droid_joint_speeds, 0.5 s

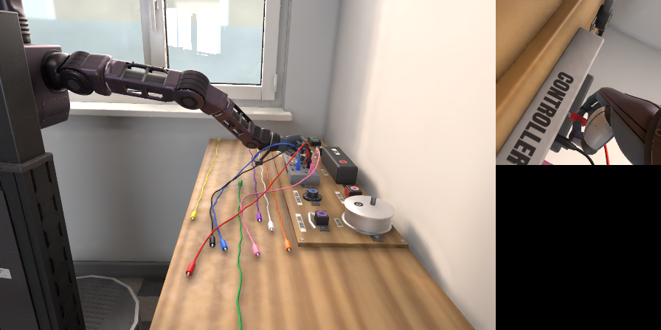R joints 32 88 -82 56 2 -44 61, 228 -824 68, -47 -83 -30, 86 -51 5, 0, tips 15 31 89, 15 50 90, 6 37 53, -8 36 47, -18 35 42. Torso joints 613. Base. Camera -790 -745 420, 93 11 -36, 14 -99 3

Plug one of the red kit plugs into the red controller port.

[-0.01, -0.02, 0.00, -0.03, -0.01, 0.01, 0.01, 1.00, 0.000, 0.000, 0.000, 0.000, 0.000, 0.000, 0.000, 0.000, 0.000, 0.000, 0.000, 0.000, 0.000, 0.000, 0.000, 0.000, 0.000, 0.000, 0.000]
